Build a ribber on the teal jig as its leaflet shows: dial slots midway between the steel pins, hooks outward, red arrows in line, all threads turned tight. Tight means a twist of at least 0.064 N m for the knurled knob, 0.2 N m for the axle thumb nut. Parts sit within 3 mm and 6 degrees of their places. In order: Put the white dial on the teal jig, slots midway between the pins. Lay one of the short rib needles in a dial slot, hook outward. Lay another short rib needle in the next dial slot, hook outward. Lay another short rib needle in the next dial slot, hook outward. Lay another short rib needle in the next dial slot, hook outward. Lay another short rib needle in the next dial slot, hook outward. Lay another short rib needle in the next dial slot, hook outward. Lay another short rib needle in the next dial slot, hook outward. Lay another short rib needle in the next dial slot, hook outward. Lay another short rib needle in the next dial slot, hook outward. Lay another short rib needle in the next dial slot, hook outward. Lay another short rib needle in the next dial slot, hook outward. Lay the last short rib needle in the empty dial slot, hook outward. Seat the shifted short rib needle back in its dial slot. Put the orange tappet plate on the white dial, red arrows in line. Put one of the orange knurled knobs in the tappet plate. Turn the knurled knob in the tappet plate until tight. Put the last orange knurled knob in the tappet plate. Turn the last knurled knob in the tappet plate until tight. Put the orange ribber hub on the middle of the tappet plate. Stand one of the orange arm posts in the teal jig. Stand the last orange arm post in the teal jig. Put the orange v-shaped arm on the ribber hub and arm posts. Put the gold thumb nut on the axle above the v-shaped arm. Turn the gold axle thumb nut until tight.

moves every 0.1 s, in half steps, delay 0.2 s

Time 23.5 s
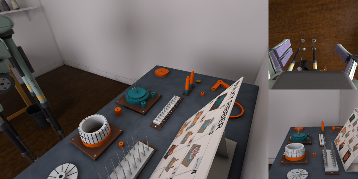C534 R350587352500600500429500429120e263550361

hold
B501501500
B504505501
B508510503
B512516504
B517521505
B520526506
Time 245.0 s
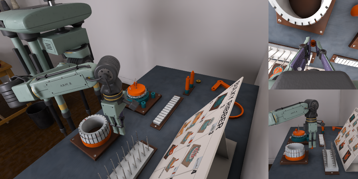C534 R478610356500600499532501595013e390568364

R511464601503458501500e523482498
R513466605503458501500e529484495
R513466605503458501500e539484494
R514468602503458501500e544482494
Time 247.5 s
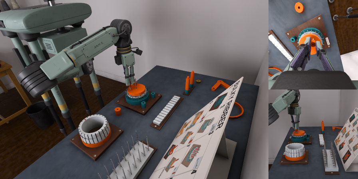C534 R485598413500600499453501588013e414559362

R500512500
R500512500
R500510500
R500510500e498498501
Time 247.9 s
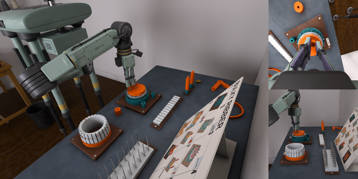C534 R485600413500600500453501588013e414561362

R500510500
R500510500
R500510500
R500508500
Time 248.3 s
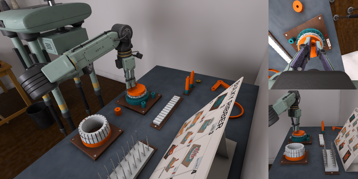C534 R485603413500600500453501588013e414561361

R500500500
hold
hold
hold
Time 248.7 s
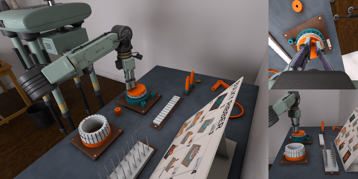C534 R485603413501600500453501588013e414561361

hold
hold
R500502500500548500500e489472510
R500502500500596500500e478446519
R500504500500618500500
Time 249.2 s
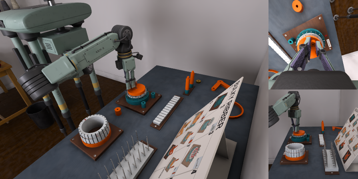C534 R485603413500600500456500590013e414561361

R500504500500622500500e486464516
R500502500500622500500e498490505
R500502500500622500500e499494503
R500502500500624500500e503500501
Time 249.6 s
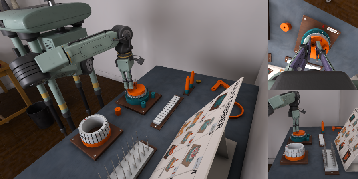C534 R485603414500600500547500588013e410551365

R500504500500622500500e504506498
R500504500500620500500e505508497
R500504500501622502500e501498502
R500504500501620502500e497492504
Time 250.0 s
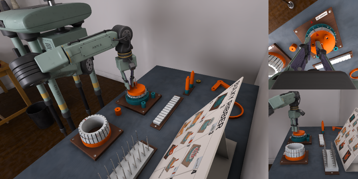C534 R485603414500600500598500519013e410552365

R500504500500620500500e500500500
R500504500498620501500e506510495
R500504500500620500500e502504499
R502504499500622500500e499496503
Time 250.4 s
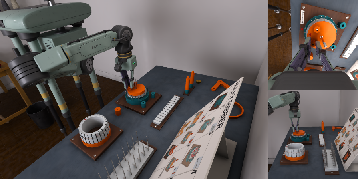C534 R485603414500600500578500438013e409552365

R502504499500622500500e500500500
R502504499500620500500e505510496
R502504499500612500500e500500500
R502504499500572500500
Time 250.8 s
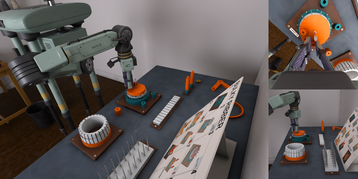C534 R485603414500600501502500400013e409552365

R502504499500530500500
hold
hold
R500500500500500500500
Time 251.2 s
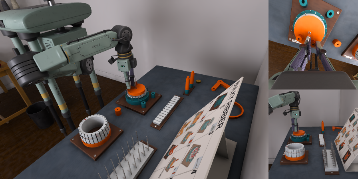C534 R485603413500600501469501405013e409551365

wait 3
R500500500500500500510
R500500500500500500505
hold
hold
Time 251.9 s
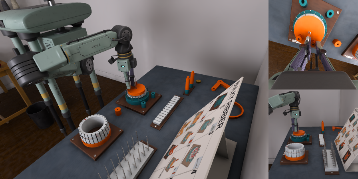C534 R485603413500600501469501405017e408550365

R500500500500496500500
R502500499498458501500
R504498498500412500500e526548481
R504498498500388500500
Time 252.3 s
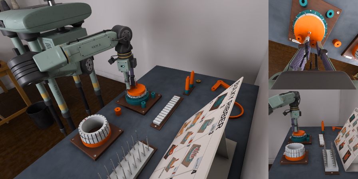C534 R485603413500600500480500402018e410552365

R502498499500380500500e520538486
R500500500500378500500e505506497
R500500500500378500500e502500499
R500500500500380500500e503498501
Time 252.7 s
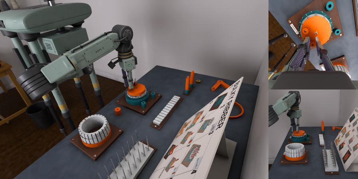C534 R486603413500600501560501420018e413560362

R500500500500378500500e501496502
R498500501500380500500e503500501
R500500500500378500500e504504498
R500502500500378500500e501498502
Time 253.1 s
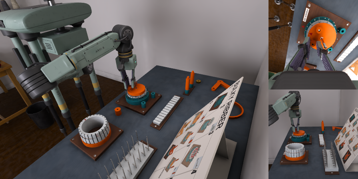C534 R486603413500600500599501484018e414560362

R500500500500378500500e501498502
R500500500500380500500e504506498
R500500500500380500500e500500500
R500502500500378500500e498496501
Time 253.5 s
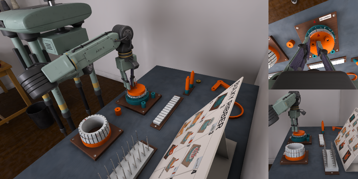C534 R486603413500600500568500573018e414561361

R500500500500380500500e504506498
R500500500500382500500e515534490
R500502500500384500489e527556487
R500502500500420500500
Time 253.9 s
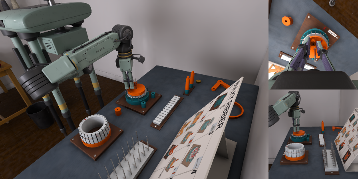C534 R485603413500600499486501599018e415563361

R500502500500466500500
hold
hold
hold
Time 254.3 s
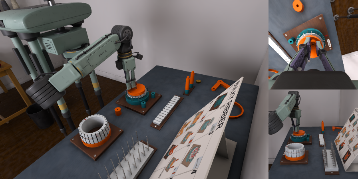C534 R486603413501600500452501588014e418570359

R500500500500504500500
R500500500500540500500e489476505
R500500500500586500500e477450511
R500500500500614500500e470436517
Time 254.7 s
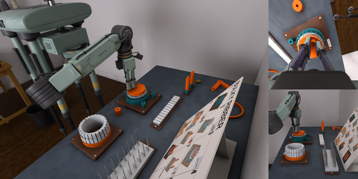C534 R486603413500600500462500592014e418568360

R500502500500618500500e468434520
R500502500500622500500
R500500500500622500500e480456519
R500502500500620500500e490474512
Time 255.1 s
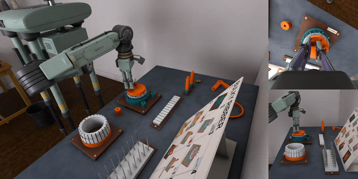C534 R485603413500600500544500590014e411554364

R500502500500622500500e495488504
R500502500500620500500e500500500
R502502499500622500500e505512496
R502502499500618500500e502504499
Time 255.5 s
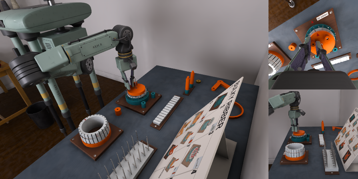C534 R485603413500600500597500523014e410551365

R502502499500620500500e499496503
R502502499500622500500e500502500
R502502499500618500500e500502500
R502502499499620498500e501500502
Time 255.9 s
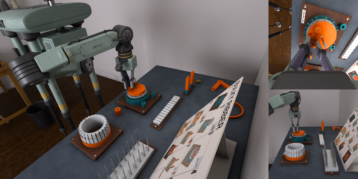C534 R485603413500600501586501450014e410551365

R502502499497622499500e500500500
R502502499500620500500e501506497
R502502499500620500500e498498501
R503502501499582498500e498498501
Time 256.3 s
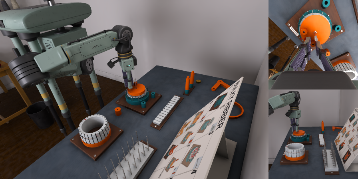C534 R485603413500600500517500402013e409551365

R503502501499536498500
hold
hold
R500500500500500500500
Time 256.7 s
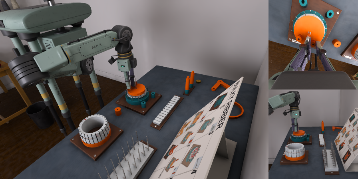C534 R485603413500600500470500405013e409551365

hold
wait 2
R500500500500500500510
R500500500500500500505
hold
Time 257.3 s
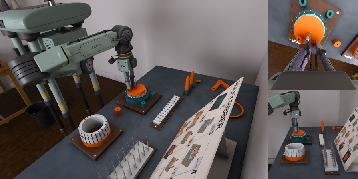C534 R485603413500600500469500405013e409551365

hold
hold
R502500499500468500500
R503498501500422500500
